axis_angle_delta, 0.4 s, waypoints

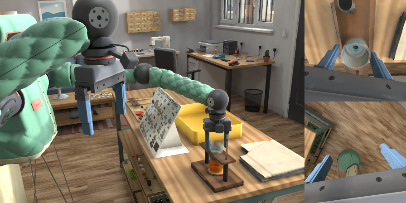R 587 -654 520, 0 0 -100, -43 -90 0, 110. L 941 -108 158, 0 0 -100, 100 5 0, 68. Base. Camera 707 -1216 742, -3 95 -32, 100 2 -5

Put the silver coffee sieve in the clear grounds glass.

right position: 0.0 0.0 0.0
left position: 0.0 0.1 2.0; rotation: 0.51 0.85 -0.12 0.1
base: 0.0 0.0 0.0
